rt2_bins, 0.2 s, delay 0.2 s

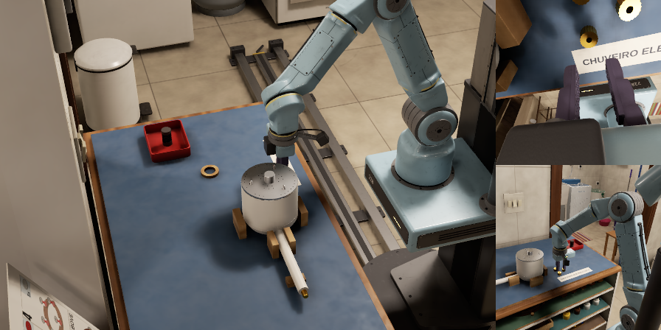R 477 97 944, 0 1 -100, -2 -100 -1, 26. Camera 911 1550 2172, -18 -76 -62, -97 26 -3

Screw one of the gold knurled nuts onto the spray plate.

0 136 127 114 128 128 128 164
